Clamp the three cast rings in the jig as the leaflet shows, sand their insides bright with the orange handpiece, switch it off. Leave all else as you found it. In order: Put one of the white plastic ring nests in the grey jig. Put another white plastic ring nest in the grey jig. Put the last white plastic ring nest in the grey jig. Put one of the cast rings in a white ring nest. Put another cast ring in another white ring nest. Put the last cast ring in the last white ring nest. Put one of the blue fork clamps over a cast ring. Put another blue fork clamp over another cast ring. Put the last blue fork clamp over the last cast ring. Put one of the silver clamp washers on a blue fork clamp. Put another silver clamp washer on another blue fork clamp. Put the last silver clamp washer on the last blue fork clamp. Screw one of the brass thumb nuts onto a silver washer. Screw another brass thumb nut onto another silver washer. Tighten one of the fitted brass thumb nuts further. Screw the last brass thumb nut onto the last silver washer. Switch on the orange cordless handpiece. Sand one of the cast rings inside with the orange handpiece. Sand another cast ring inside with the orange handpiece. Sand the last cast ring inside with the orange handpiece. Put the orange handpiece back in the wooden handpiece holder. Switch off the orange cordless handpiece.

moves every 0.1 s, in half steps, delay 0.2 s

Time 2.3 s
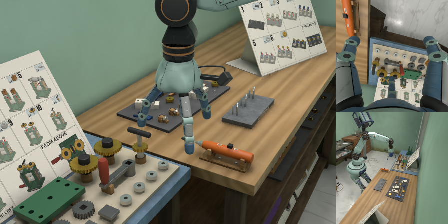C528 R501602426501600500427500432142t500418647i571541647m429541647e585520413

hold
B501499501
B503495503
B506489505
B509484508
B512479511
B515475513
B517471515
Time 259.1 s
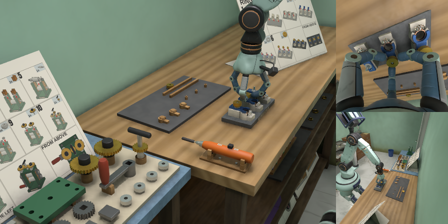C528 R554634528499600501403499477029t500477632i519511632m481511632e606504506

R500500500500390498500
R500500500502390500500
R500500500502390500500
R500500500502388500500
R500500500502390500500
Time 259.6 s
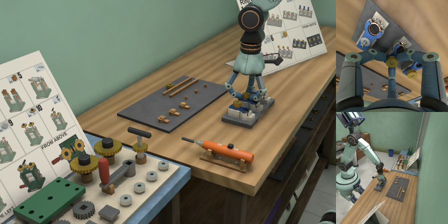C528 R554634528499600500471500404029t500477632i519511632m481511632e606504506

R500500500502390498500t500505500i496498500m504498500
R500500500502388498500
R500500500500396500500t500505500i496498500m504498500
R502500500500434500500t500499500i499500500m501500500
Rt500504497i494497496m507496496
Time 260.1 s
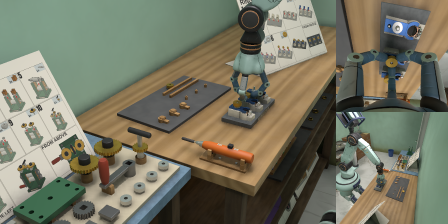C528 R554634528500600501567501426023t500481633i517509633m483510633e606504506

Rt500509494i488493491m513493491
R500500500500500500500t500513492i484491488m517491487
Ri486492489
R500498500500506500500i486492490m515491489
R500498500500540500500t500508495i491494494m511493493
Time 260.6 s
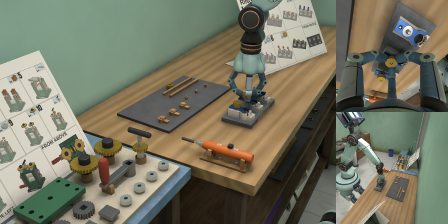C528 R554634528499600500580501440020t500481632i514508631m484509632e606504506

R500498500500576500500i491495494m510493493
R500498500498592500500i490495493m511493492
R500498500498596502500t500510494i488494492m513492491
R500498502500596502500t500511493i486493490m514491489
R500498502500596500500i485493490m515490489
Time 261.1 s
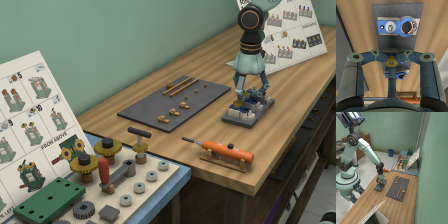C528 R554634528500600500545500411020t500481632i515508631m484509632e605504506

R502498500498596500500
R502498500498598502500
R502498502498596502500
R502498502498594500500
R502498502498596500500
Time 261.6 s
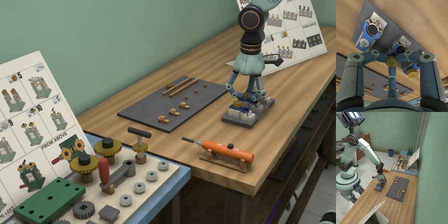C528 R554634528499600501449500414019t500482631i515508631m484510632e606504506

R502498502498596500500
R502498502500594500500m514488489
R502498502500588500500
R502498500498556502500
R502498502498520502500
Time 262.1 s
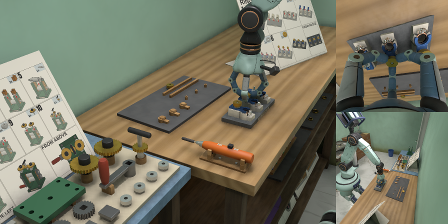C528 R554634528500600501403500477019t500483631i515508632m485510632e605504506

R502498502500504500500
hold
hold
R502498502500528500500
R502498502500556500500
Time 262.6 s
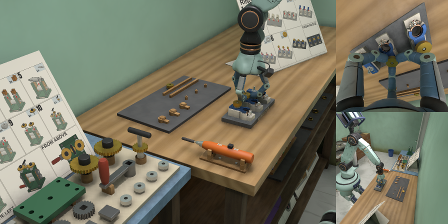C528 R554634528500600500400500503019t500482631i515508632m485509632e605504506

R502498500498568500500
R502498500498568502500
R502498502500570502500
R502498502500564500500
R502498500500540500500t500510494i484493489
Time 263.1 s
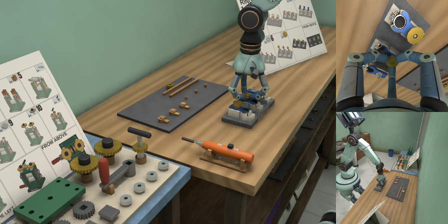C528 R554634528499600500415499553019t500482631i516508632m485509632e605504506

R502498500500514500500
hold
R502498500500500500500
hold
hold
R502498500498528500500
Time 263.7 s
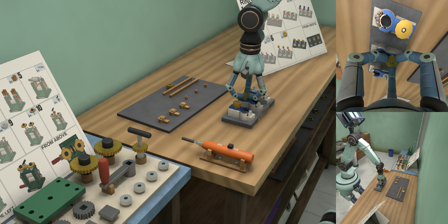C528 R554634528500600501431499573019t500482632i516508632m485509632e605504506

R502498500498556500500
R502498500500568500500
R502498500500570502500
R502498500500570502500
R502498500500566500500
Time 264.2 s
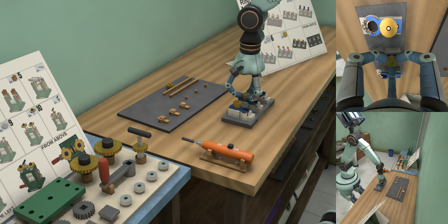C528 R554634528500600500465500594019t500482632i515508632m485509632e605504506

R502498500500540500500
Ri484493488m513488488
hold
hold
R502498500498530500500
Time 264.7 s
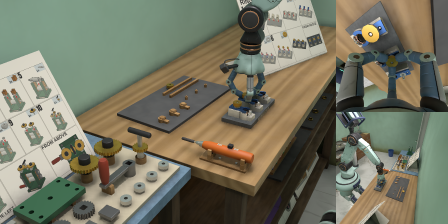C528 R554634528499600501502499600019t500482632i516507632m485509632e605504506

R502498500498558500500
R502498500500570500500
R502498500500570500500i483495488m512488489
R502498500500570502500
R502498500500566502500
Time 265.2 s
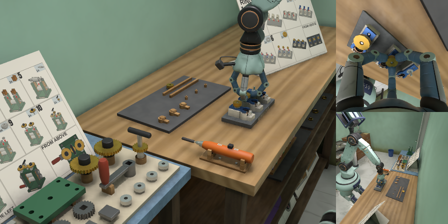C528 R554634528500600500541500591019t500482632i516507632m485509631e605504506

R502498500500540500500
hold
hold
hold
R500498500500528500500t500516489i476492481m518485483
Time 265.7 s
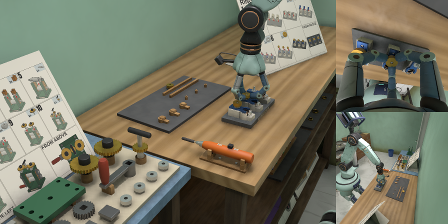C528 R554634528500600501572500570019t500482632i516507632m485508631e605504506

R500498500498556502500t500518487i474491478m520484480
R502498500498566502500
R502498500500562500500t500518487i474491478
R500496500500540500500m520483480
Ri473492478
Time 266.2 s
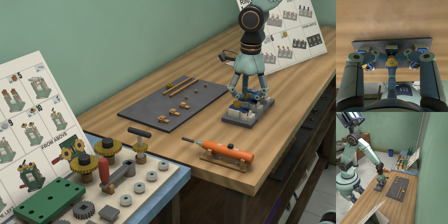C528 R554634528499600500590501543018t500482632i516506631m486508631e606504506

R500498502500504500500
hold
R500496502500496500500t500517488i474493480m517483483
R502496502500470500500t500513491i478496485m513485487
R500498500500446500500t500511493i481498488m510486490
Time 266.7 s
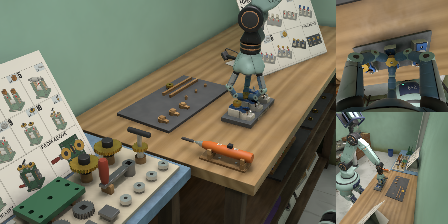C528 R554634528499600500596500527018t500482632i516506631m486509631e605504506

R500498500500458500500t500509494i484498490m509489492
Rt500508495i487496492m509492493
Ri490495494m509493494
Rt500507496i491495494m509494494
Rt500505497i494496496m507496496
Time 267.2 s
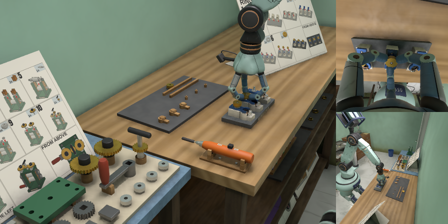C528 R554634528499600500585501552020t500481632i513510631m482506632e606504506

Rt500502499i497499499m503498499
Rt500499500i500501500m499500500
Rt500497500i502502500m497501500
hold
Ri501501499
R500496500
R500484500
R500470500502494500500t500498500i501501500m499501500
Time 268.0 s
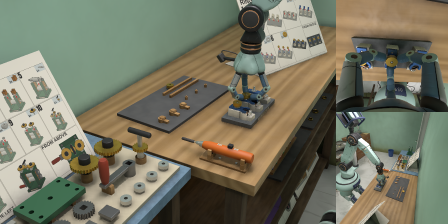C528 R554634528499600500585501552026t500478632i516512632m480507632e606504506

R498472496502464500500i503501500m499502500
R495484492500432498500i503500501m500503500
R493492489500410498500i503500501m500503500
R493494487500400500500m500503500
R493496487500396500500
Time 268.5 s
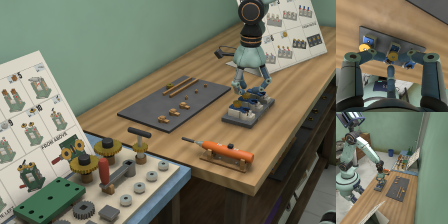C528 R553628527500600500562500578030t500476632i519512632m479509632e609502504

R493496489500394500500i501500500
R491498489500396500500
R491498487500396500500
R493498487502394500500
R493498487502394500500
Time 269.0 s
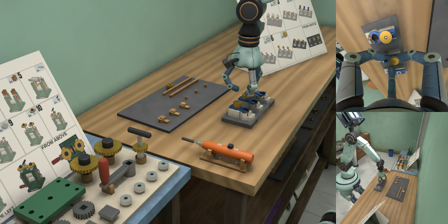C528 R551627524499600499470500595032t500476632i520512632m479512632e609501503

R493500489500396498500
R491500489500396498500
R491500487500396500500
R493500487500396500500
R493500487502396500500
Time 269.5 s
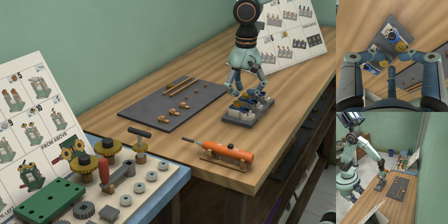C528 R549627520500600499404500527032t500476632i520512632m479512632e607502502

R493500487502396500500
R493502487500394500500
R493502489500396500500
R491500489500396500500
R493500489502400500500
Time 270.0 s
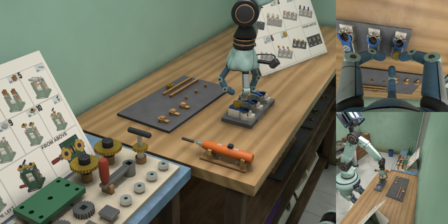C528 R547627517500600500418500442032t500476632i520512632m479512632e606502501

R495500490502420500500
R495500492500446500500
R498500496500472500500
hold
hold
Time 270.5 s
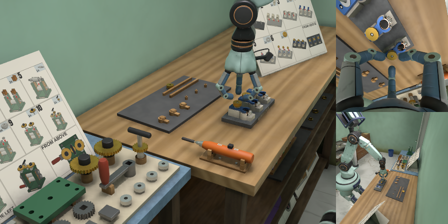C528 R545627514500600500486500401032t500476632i520512632m479512632e605502500

R498516500
R498530500
R498530500
R500524500
hold
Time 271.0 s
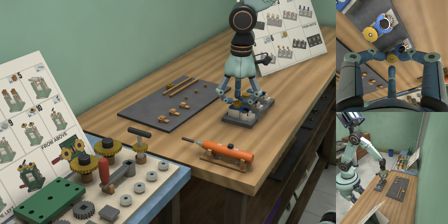C528 R545631514500600500487500401032t500476632i520512632m479512632e603504500

R500504500
hold
Rt500505500i496497500m504498500
hold
Rt500504500i496497500m504498500
Rt500503500i496498500m504498500
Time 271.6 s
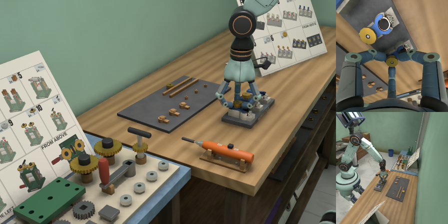C528 R545634514500600500487500401028t500479632i519511632m481511632e601505501

Rt500498500i501500500m504498500
Rt500501499i497498498m502499499
Rt500506496i491495494m508496494
Ri490494493m509495493
Rt500507496i489494493m510494493
Rm510494493
Ri489494493
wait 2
R500500500498528500500
R500500500498558500500
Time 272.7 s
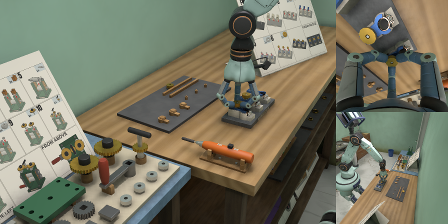C528 R545634514500600500487500401020t500482632i515509632m485509631e601505501

R500498500500568500500
R500498500500570500500t500507496m511494493
R500500500500568500500t500509495i487493491m512493492
R500500500500564500500t500510494i485492490m514492491
R500498500500540500500i485492489m514492490
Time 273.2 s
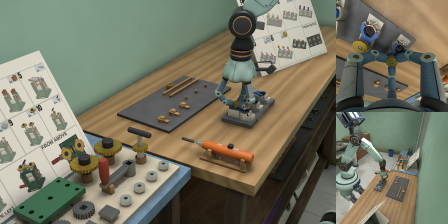C528 R545634514500600500444500417020t500482632i515509632m485509631e601505501

Rt500507496i489494493m510494494
R500498500500502500500
hold
Ri489495493
R500500500498506500500
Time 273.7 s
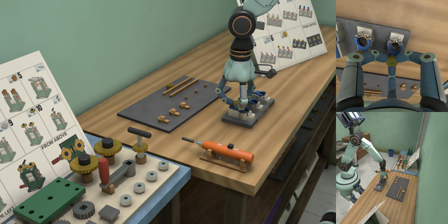C528 R545634514500600500421500438020t500482632i515509632m485509632e601505501

R500500500498530500500
R500498500500554500500
R500498500500566500500
R500500500500570500500
R500500500500570500500
